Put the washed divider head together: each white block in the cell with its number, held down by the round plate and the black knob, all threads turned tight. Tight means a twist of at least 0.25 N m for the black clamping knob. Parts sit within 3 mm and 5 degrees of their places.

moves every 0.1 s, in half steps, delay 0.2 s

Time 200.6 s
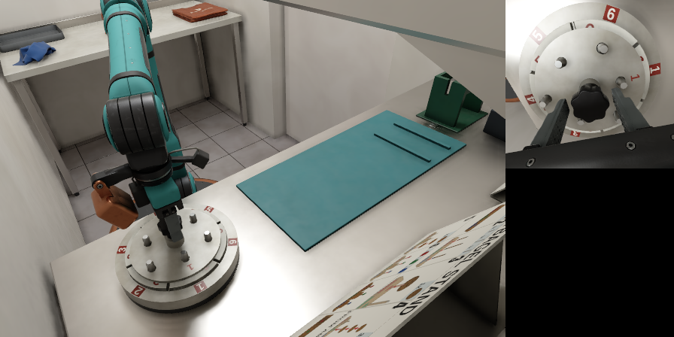C538 R451621364500600500560500420060

R500498503500358500500
R499498503499358498500
R498498502500356498500
R498498502500356498500
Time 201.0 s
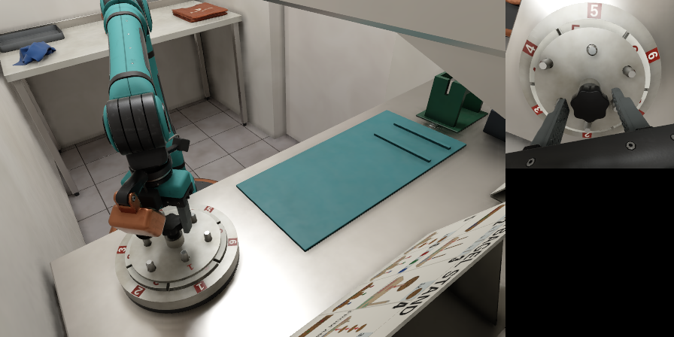C538 R451621364500600500600500490060

R498498502500358500500
R499498502500358500500
R499498502500358500500
R499496501500358500500
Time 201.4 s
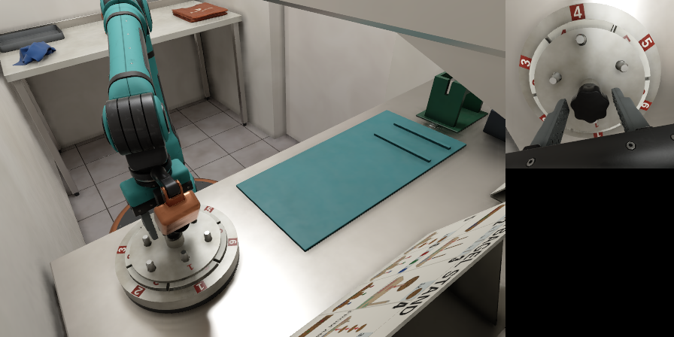C538 R450621364500600500574500567060

R498496501500364500500
R499498503500372500500
R500498502500396500500
R500498502500424500460
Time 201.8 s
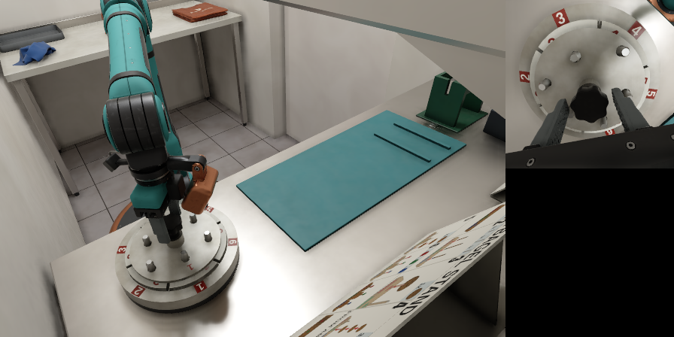C538 R450621364500600500502500600060

R500498500500456500460
R499498502500480500460
R499498502500494500490
R499498502500504500490
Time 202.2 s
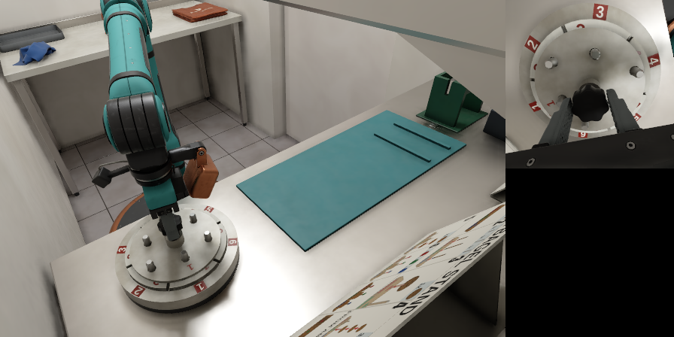C538 R450621363500600500460500592046

R498498504500534500490
R498498504500566500500
R499498504500600500500
R499498504500618500500
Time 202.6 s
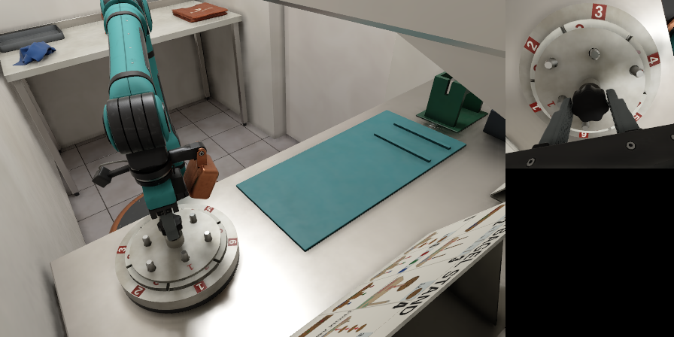C538 R450621363500600500467500594046

R499498504500630500500
R500498504500632500500
R499498502500634500500
R499498503500634500500
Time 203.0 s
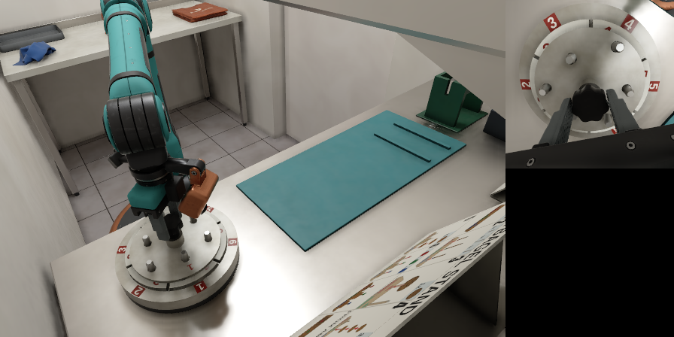C538 R450621364500600500533500594046

R500498503500634500500
R500498503500632500500
R499498502500632500500
R499498502500630500500
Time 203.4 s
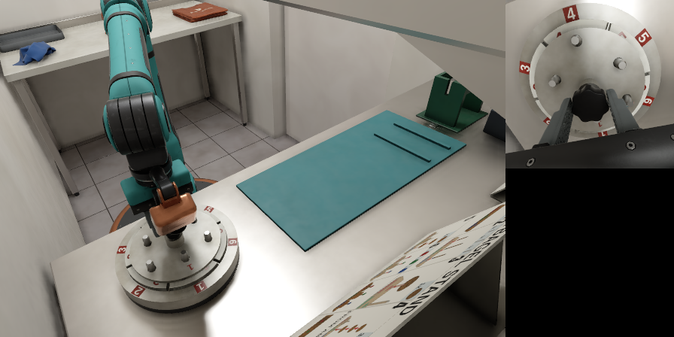C538 R451621364500600500590500544046

R500498502500626500500
R500498502500620500500
R498498502500608500500
R499498503500594500500
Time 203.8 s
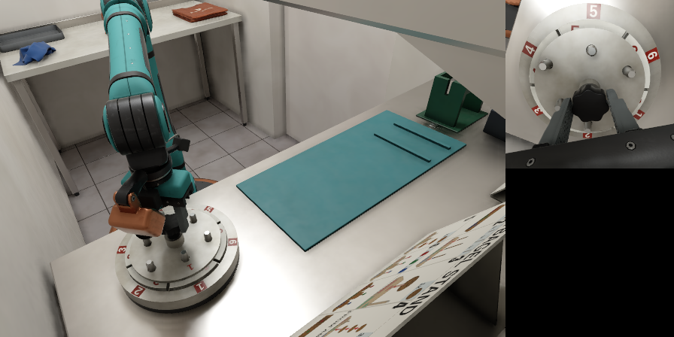C538 R451621364500600501596500471046

R499498503500578500500
R498496501500566500500
R499496501500550500500
R499496502500536500500
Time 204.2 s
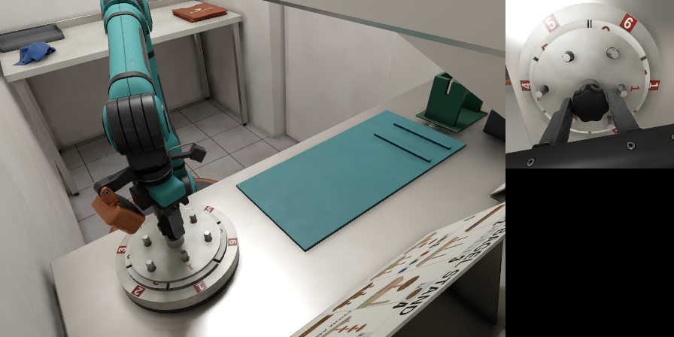C538 R451621364500600500568500426046

R499496502500522500500
hold
hold
hold
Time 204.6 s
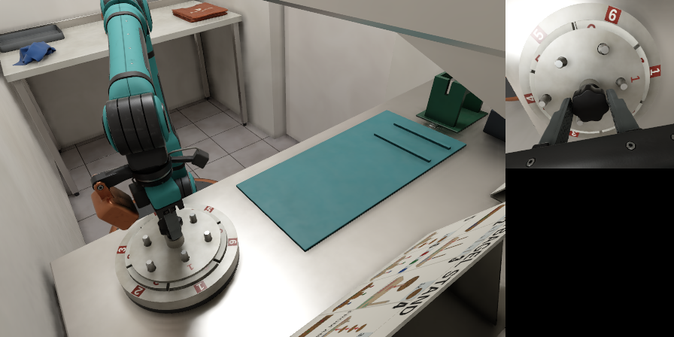C538 R451621364500600500553500415046

R499496502500504500530
hold
R499498502
hold
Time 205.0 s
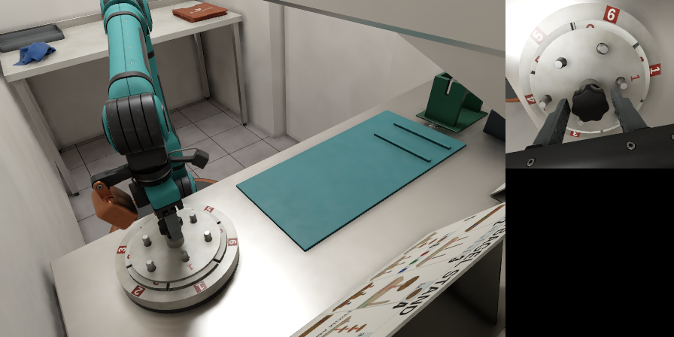C538 R451621364500600500551500414067

R499496502
R498476503
R498454503497496501500
R496426511491482511500
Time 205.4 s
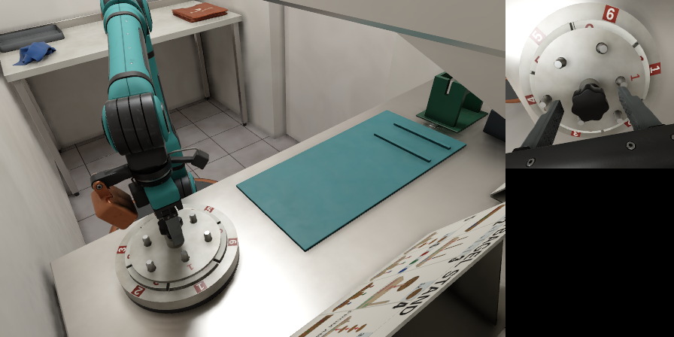C538 R451621364500600501551500414076

R495410520481464524500
R492412532471446536500
R489426536461432541500
R486440541452424541500
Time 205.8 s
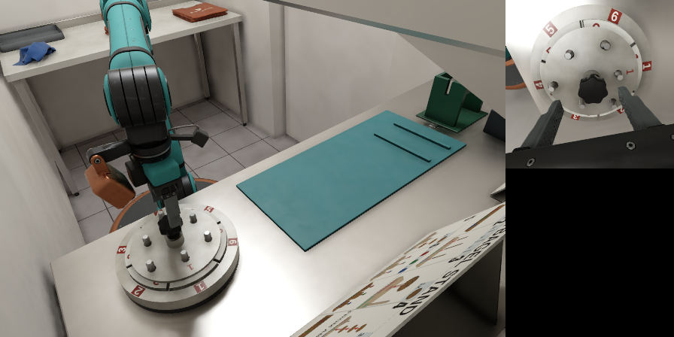C538 R450609365493600494561500421076

R487448541447422537500
R486454541445424530500
R488458538445430521500
R490466531456442514500
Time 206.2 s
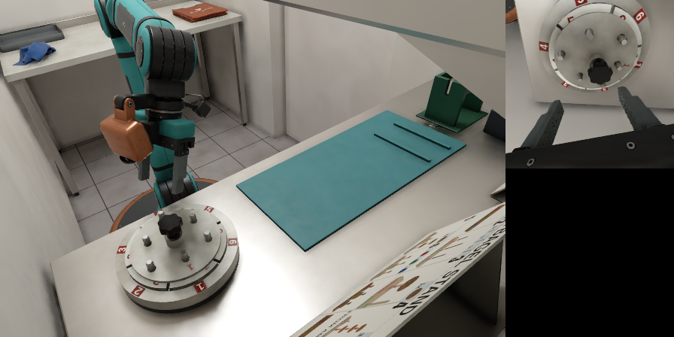C538 R448599372480590462589500454076

R493474523466458507500
R497486513480476503500
hold
hold
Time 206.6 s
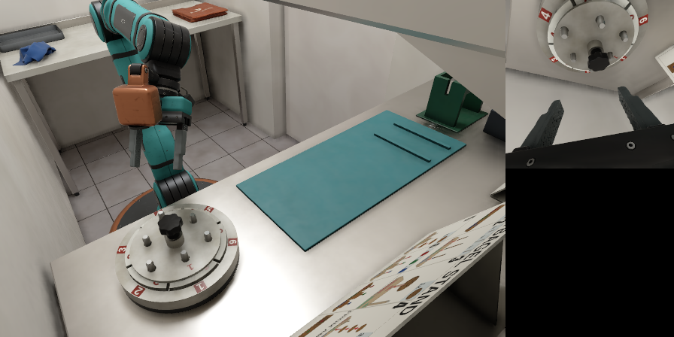C538 R447594377490576436599500484076

hold
R500498500500500500500
hold
hold
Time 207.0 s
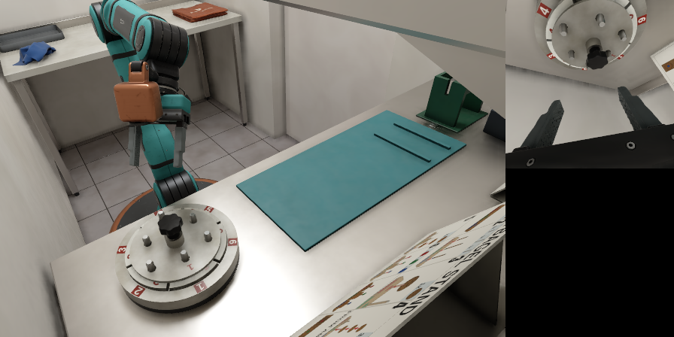C538 R447594377491574434599500487076

hold
hold
hold
hold
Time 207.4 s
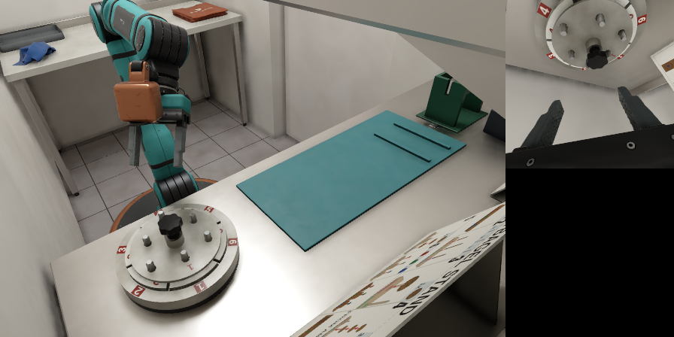C538 R447593377491574434599500487076

hold
hold
hold
hold
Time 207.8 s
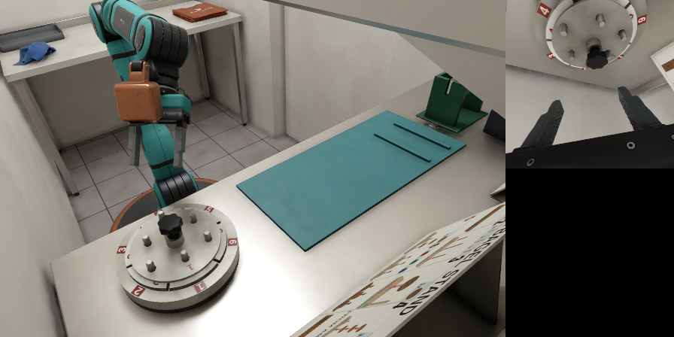C538 R447593377491574434599500487076

done
